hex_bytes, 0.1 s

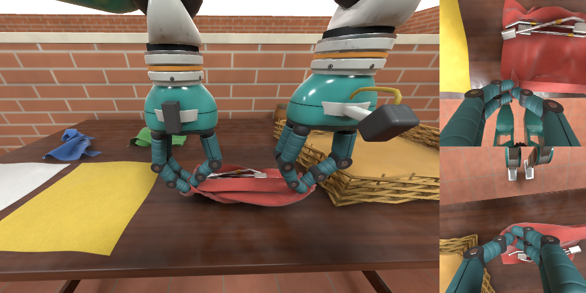R 127 153 173, 0 100 0, -100 0 4, 0, tips 0 -6 143, 12 6 145, -12 7 146. L -48 163 184, 0 100 0, 100 0 -4, 0, tips 0 6 142, 12 -6 144, -12 -7 145. Base. Head 0 29. Camera 260, 0 48 88, 100 0 0

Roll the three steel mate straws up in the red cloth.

8377F2852800800800FFF8008008008008008008008008007C180084D800800800FED800800800800800800800800800800800800800800
